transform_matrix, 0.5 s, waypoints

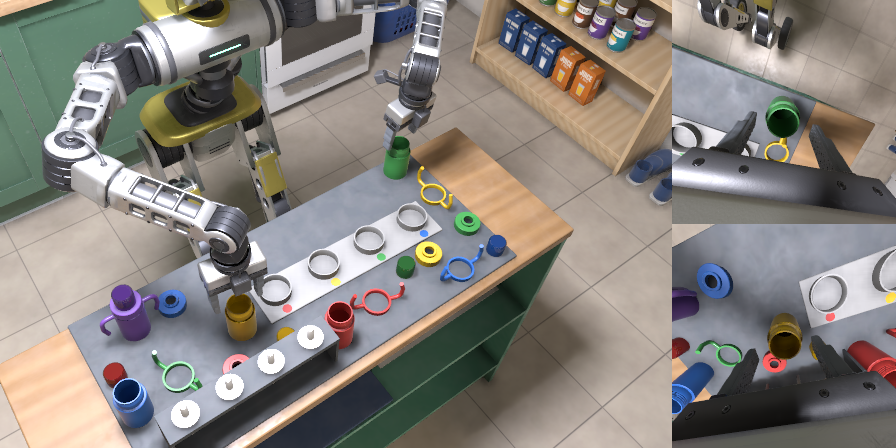R 532 -234 127, 0 0 -100, 13 99 0, 74. L 368 292 129, -14 -2 -99, -13 99 0, 74. Base. Camera 1141 -494 1185, -48 38 -79, 58 81 4
right matrix: -0.992 0.125 -0.002 0.532 0.125 0.992 -0.001 -0.234 0.001 -0.001 -1.000 0.127; gripper: 0.074
left matrix: -0.982 -0.132 -0.139 0.368 -0.131 0.991 -0.019 0.292 0.140 -0.001 -0.990 0.129; gripper: 0.074
base: 0.000 0.000 0.000

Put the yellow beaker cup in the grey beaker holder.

right matrix: -0.991 0.134 -0.001 0.533 0.134 0.991 0.008 -0.234 0.002 0.008 -1.000 0.086
left matrix: -0.982 -0.132 -0.138 0.368 -0.131 0.991 -0.019 0.292 0.140 0.000 -0.990 0.129
